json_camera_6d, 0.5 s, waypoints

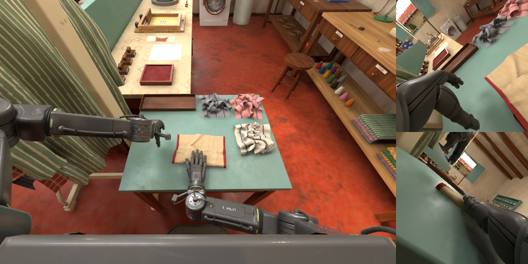R -17 172 701, -2 12 99, 6 -99 12, 25, tips 47 87 62, 22 121 81, 4 129 86, -15 122 81, -34 104 70. L -162 16 664, 0 58 82, -1 82 -58, 75, tips 13 5 104, 20 -83 105, 5 -83 105, -8 -34 55, -18 -33 50. Base. Head 0 54. Camera 1439, 0 -58 -81
{"right": {"position": [-0.017, 0.172, 0.701], "rotation": [-0.998, -0.063, -0.013, 0.061, -0.991, 0.120], "gripper": 0.025, "thumb": [0.047, 0.087, 0.062], "index": [0.022, 0.121, 0.081], "middle": [0.004, 0.129, 0.086], "ring": [-0.015, 0.122, 0.081], "little": [-0.034, 0.104, 0.070]}, "left": {"position": [-0.162, 0.016, 0.664], "rotation": [1.000, 0.006, -0.001, -0.005, 0.817, -0.577], "gripper": 0.075, "thumb": [0.013, 0.005, 0.104], "index": [0.020, -0.083, 0.105], "middle": [0.005, -0.083, 0.105], "ring": [-0.008, -0.034, 0.055], "little": [-0.018, -0.033, 0.050]}, "base": [0.000, 0.000, 0.000], "head": [0.000, 0.950]}

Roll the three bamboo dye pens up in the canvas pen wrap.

{"right": {"position": [-0.018, 0.180, 0.697], "rotation": [-0.998, -0.062, -0.011, 0.060, -0.990, 0.124], "gripper": 0.026, "thumb": [0.047, 0.087, 0.064], "index": [0.022, 0.120, 0.082], "middle": [0.004, 0.129, 0.086], "ring": [-0.015, 0.120, 0.083], "little": [-0.033, 0.104, 0.070]}, "left": {"position": [-0.162, 0.016, 0.664], "rotation": [1.000, 0.006, -0.001, -0.005, 0.817, -0.577], "gripper": 0.075, "thumb": [0.013, 0.005, 0.105], "index": [0.020, -0.083, 0.105], "middle": [0.005, -0.083, 0.105], "ring": [-0.008, -0.034, 0.055], "little": [-0.017, -0.033, 0.050]}, "base": [0.000, 0.000, 0.000], "head": [0.002, 0.950]}
